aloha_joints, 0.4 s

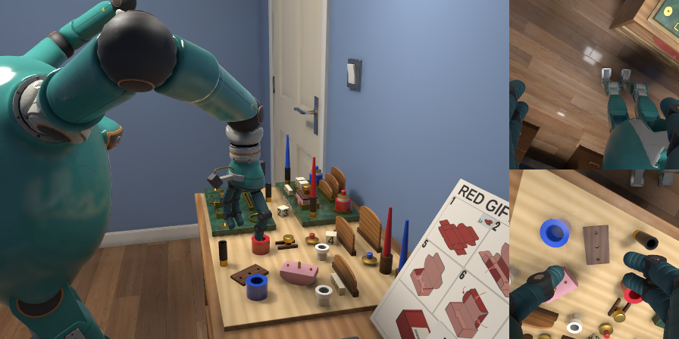R joints 59 113 -70 128 98 -65 -60, 282 -427 135, 0 2 -100, -2 100 2, 57, tips 0 -38 145, 12 36 146, -12 36 146. L joints 96 78 -49 111 -63 112 -27, 358 254 383, 0 -1 -100, 0 -100 1, 126, tips 0 75 145, 12 -74 147, -12 -74 147. Torso joints 486. Base. Camera -181 -1047 507, 59 75 -31, 78 -62 -3
[1.675, 1.365, -0.858, 1.944, -1.104, 1.952, -0.473, 1.00, 0.000, 0.075, 0.145, 0.012, -0.074, 0.147, -0.012, -0.074, 0.147, 1.032, 1.967, -1.215, 2.237, 1.709, -1.128, -1.048, 0.45, 0.000, -0.038, 0.145, 0.012, 0.036, 0.146, -0.012, 0.036, 0.146, 0.486, 0.000, 0.000, 0.000]

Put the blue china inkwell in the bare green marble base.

[1.675, 1.365, -0.858, 1.944, -1.104, 1.952, -0.473, 1.00, 0.000, 0.075, 0.145, 0.012, -0.074, 0.147, -0.012, -0.074, 0.147, 0.897, 1.999, -1.340, 2.140, 1.663, -0.918, -1.218, 0.48, 0.000, -0.040, 0.145, 0.012, 0.038, 0.146, -0.012, 0.038, 0.146, 0.486, 0.000, 0.000, 0.000]
